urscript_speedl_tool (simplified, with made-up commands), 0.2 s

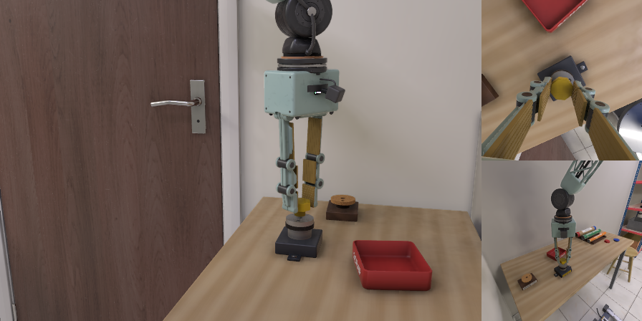R 111 285 905, 0 100 0, -79 0 -62, 39. Camera 391, 0 23 97, 100 1 0

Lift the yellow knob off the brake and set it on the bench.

speedl(in_tool([0.000, 0.000, 0.000, 0.00, 0.00, -1.53]), a=5)
rq_move(210)
